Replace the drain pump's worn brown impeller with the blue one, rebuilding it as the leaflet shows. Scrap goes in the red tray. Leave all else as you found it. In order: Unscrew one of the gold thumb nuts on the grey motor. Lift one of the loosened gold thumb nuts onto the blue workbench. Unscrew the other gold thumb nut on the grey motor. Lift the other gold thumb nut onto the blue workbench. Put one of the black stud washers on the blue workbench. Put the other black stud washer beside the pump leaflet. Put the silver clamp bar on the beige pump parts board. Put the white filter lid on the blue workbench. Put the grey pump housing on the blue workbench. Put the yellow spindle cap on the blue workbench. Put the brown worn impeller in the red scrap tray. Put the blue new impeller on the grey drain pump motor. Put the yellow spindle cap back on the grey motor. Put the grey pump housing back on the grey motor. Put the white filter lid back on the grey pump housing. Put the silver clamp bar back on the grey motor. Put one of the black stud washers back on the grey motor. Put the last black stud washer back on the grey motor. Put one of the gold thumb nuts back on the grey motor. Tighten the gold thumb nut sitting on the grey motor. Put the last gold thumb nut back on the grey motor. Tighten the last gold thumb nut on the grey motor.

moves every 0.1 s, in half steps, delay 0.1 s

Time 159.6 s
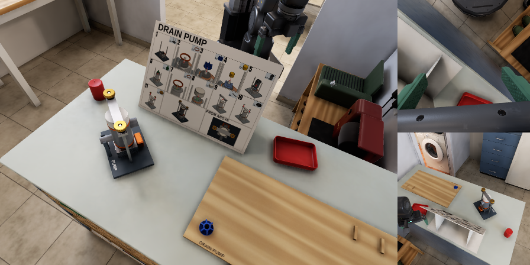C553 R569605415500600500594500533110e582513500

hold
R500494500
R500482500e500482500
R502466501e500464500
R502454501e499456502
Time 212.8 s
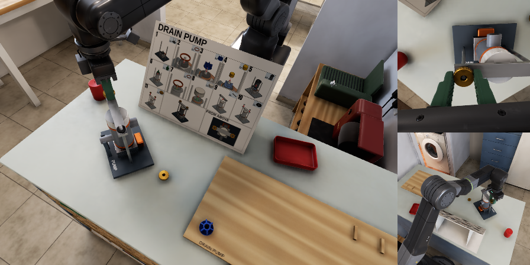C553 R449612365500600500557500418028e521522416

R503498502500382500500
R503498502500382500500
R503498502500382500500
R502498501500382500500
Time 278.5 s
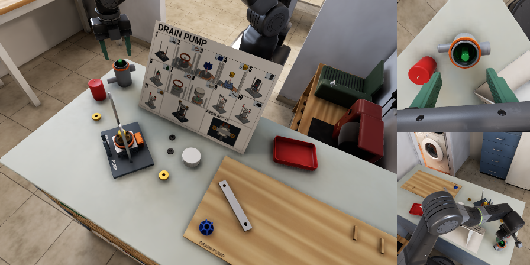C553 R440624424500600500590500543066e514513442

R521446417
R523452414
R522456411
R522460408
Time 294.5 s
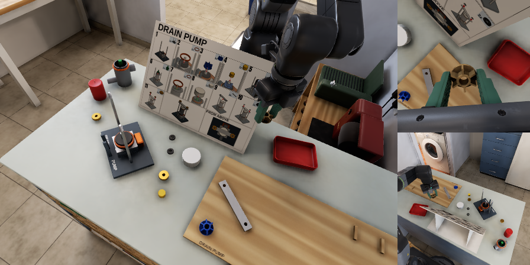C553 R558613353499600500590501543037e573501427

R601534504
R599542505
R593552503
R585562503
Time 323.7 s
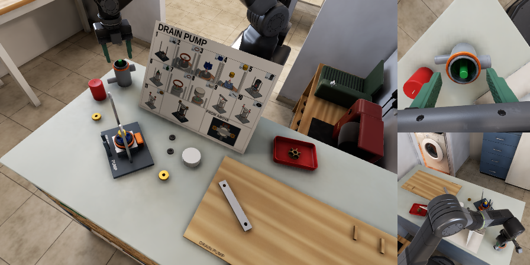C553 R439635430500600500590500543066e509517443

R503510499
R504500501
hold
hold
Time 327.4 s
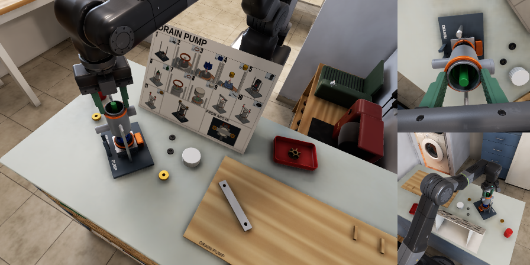C553 R456612352500600500590500543049e524525410

R502524501
R503514502
hold
hold
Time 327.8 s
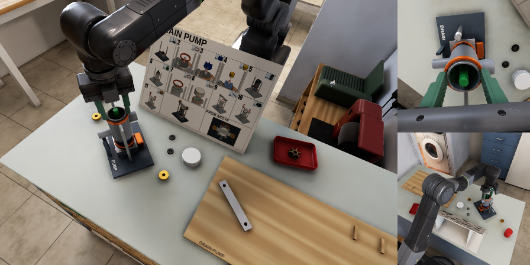C553 R456617352500600500590500543049e523526409

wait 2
R500498500
R499502502
R501504503501502503500
R502506501
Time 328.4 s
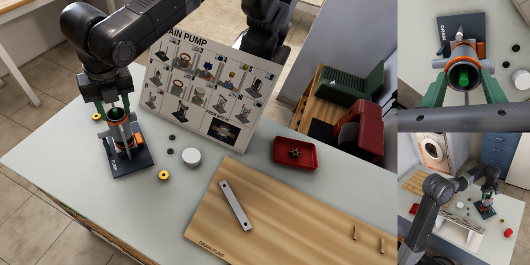C553 R456617352500600500590500543049e523527408

R503506499500500500500
R502508501
R502506504
R503506502
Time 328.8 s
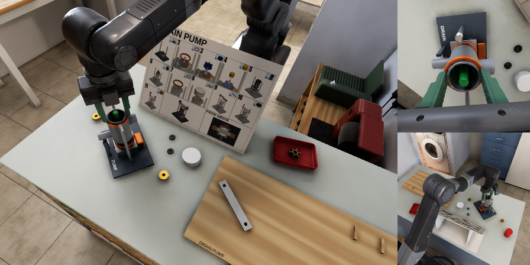C553 R456619352500600500591500542049e523527408

R502506501
R502508501
R502508501
R503508502
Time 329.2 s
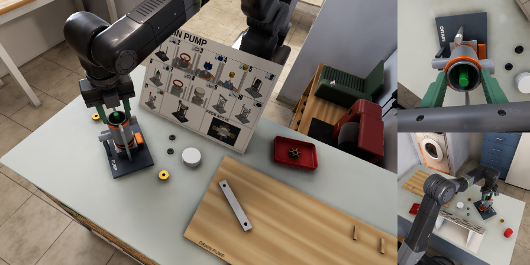C553 R456621352500600500591500542049e522528407

R503506502
R502506501
hold
hold
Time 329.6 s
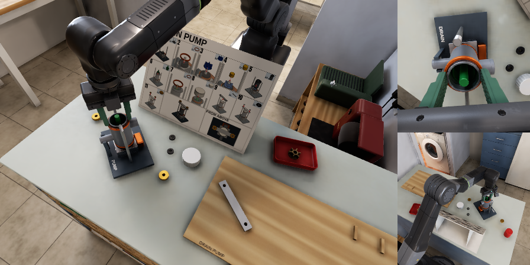C553 R456623352500600500591500542049e522529407

hold
R502498501500500500517
hold
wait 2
R503486502
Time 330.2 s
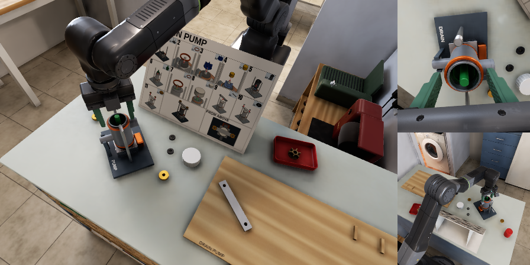C553 R456623352500600500591500542066e522529407

R503464502
R523460499
R556476493
R584502490
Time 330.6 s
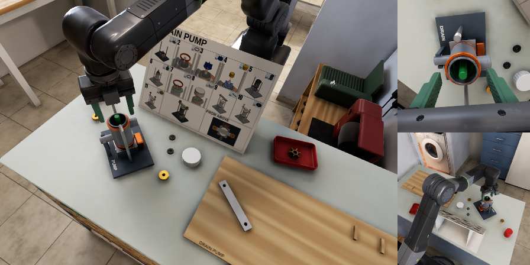C553 R457618352500600500591500542066e524526408

R597526489
R600542489500500500508
R598548488
R597554489
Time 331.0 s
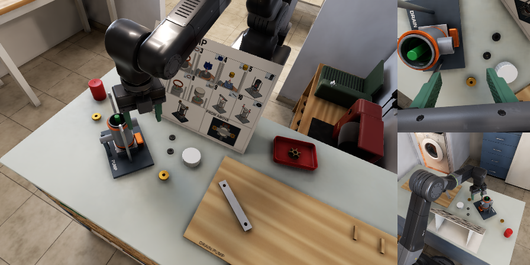C553 R477622349500600500591500542066e534520408

R594558490
R589562491
R583566492
R568562493
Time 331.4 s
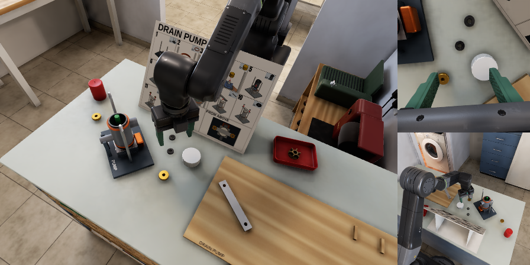C553 R498635347500600500591500542074e543520404

R544552496
R523534499
hold
hold
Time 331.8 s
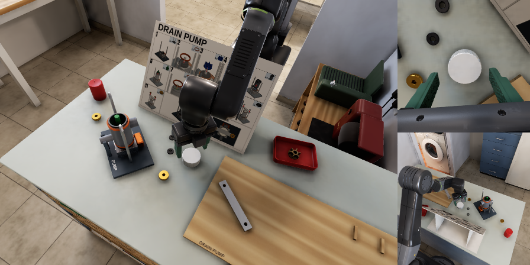C553 R508647345500600500591500542074e546523399

R501498503
hold
R499508502500498500500
R499520502
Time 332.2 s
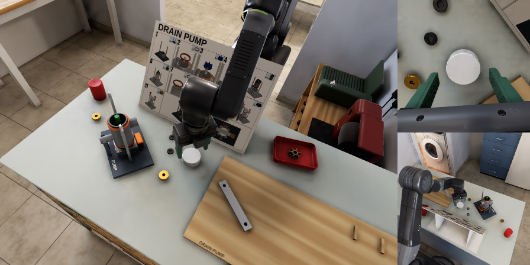C553 R508648345500600500590500543074e546524398

R499534502
R502546501
R502542501
R502522501
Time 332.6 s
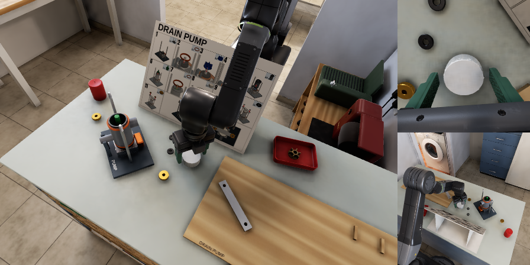C553 R508656345500600501590500543074e545527395

R501506503
hold
hold
R500498500500500500478
hold
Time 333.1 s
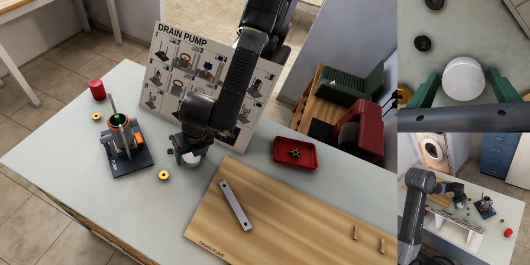C553 R508658345500600500590500543074e544529394

hold
R501498503
hold
hold
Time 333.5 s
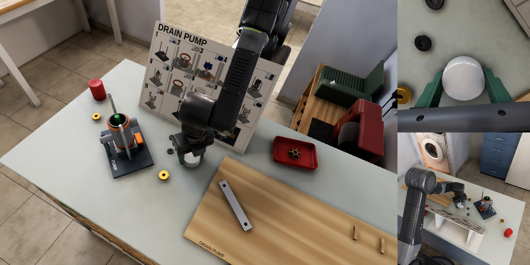C553 R508658345500600501590500543057e544529394

hold
R502498501499500502493
R502498501499500502504
hold
hold
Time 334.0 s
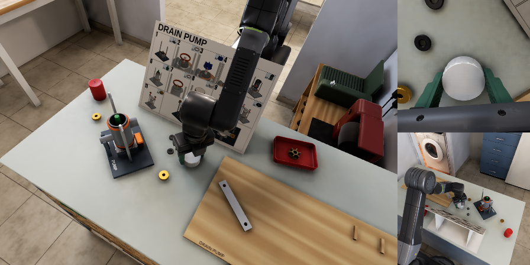C553 R508658345499600500590501543057e545529394

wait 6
R498498503
hold
hold
hold
R502488501
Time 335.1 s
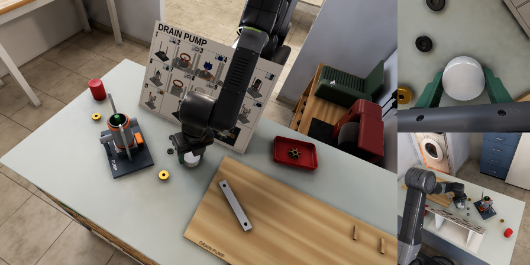C553 R508658345499600500590501543057e544529394

R499472502
R488448504
R474428506
R458420508
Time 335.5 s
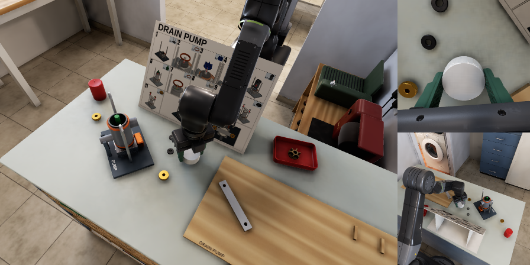C553 R506650345499600500590501543057e545524399

R444422510
R434426511
R430430510
R426434509
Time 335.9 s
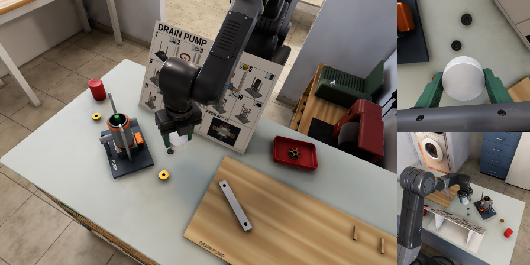C553 R495635347499600500590501543057e542520405

R423436510500500500500
R420440513
R419444512
R416448513
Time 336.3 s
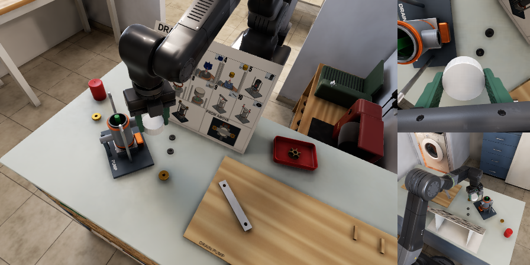C553 R476620349500600500590500543057e533520409

R416456513
R426478512
R441498508
R468514505
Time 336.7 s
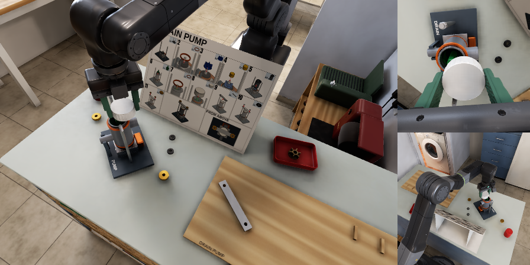C553 R460612352500600500590500543057e526524410

R491522503
R503524502
R504518501
R503510499
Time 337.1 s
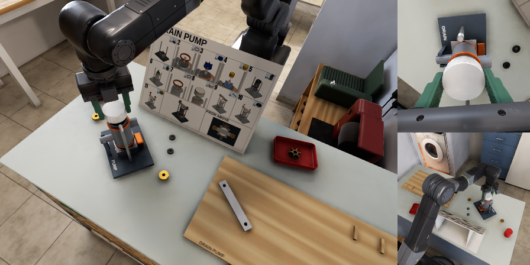C553 R456617352500600500590500543057e523527408

hold
hold
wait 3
R504498501
hold
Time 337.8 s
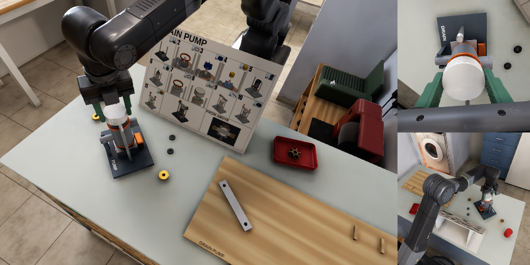C553 R456618352499600500590500543057e523527408

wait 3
R503500502
R503504502499500497500
R502506501
R502508501500500500500
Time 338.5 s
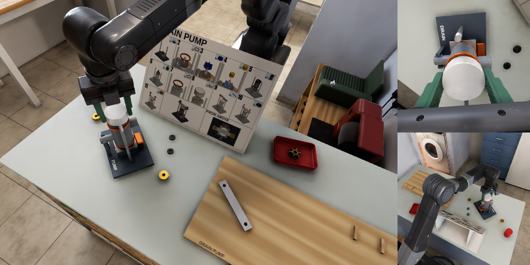C553 R456619352500600500590500543057e523527408

R502508501
R503508502
R502508501
R502504501
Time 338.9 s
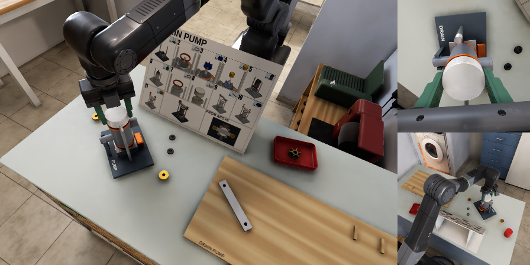C553 R456621352500600500590500543057e522528408

hold
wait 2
R503500502500500500517
hold
hold
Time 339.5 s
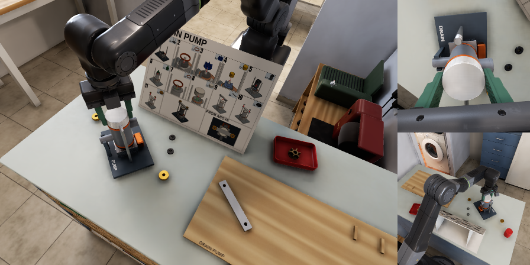C553 R456622352500600500590500543057e522528407

hold
hold
hold
R502490501
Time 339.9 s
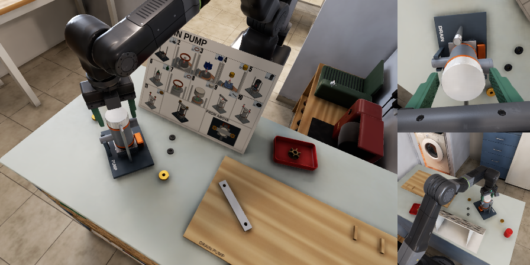C553 R456622352500600500590500543074e522528407

R502476501
R502466501
R502460501
R511448495
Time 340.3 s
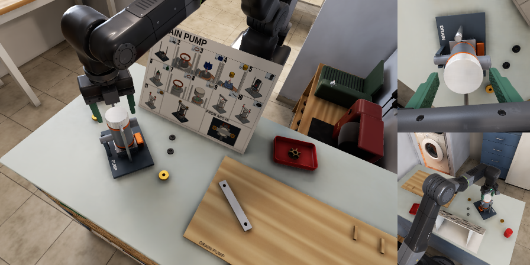C553 R456616352500600500590500543074e523526409

R525436488
R549442478
R573466465
R586490457500500500466
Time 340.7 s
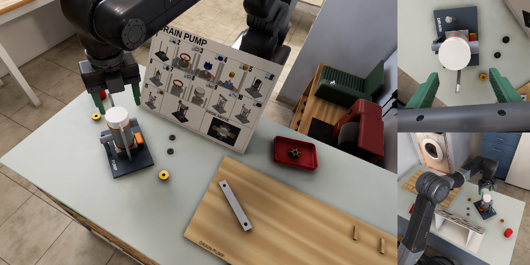C553 R463605348500600500590500543074e527523410

R589508455
R588520456
R587528458
R587532458
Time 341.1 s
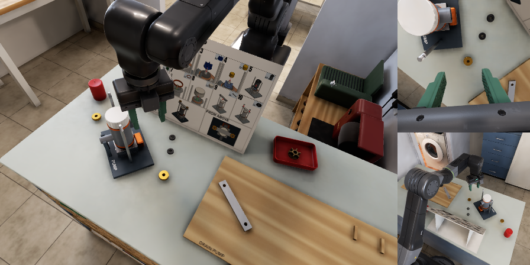C553 R485609337500600500590500543040e539520406

R586536460
R583538460
R582542459
R580544461
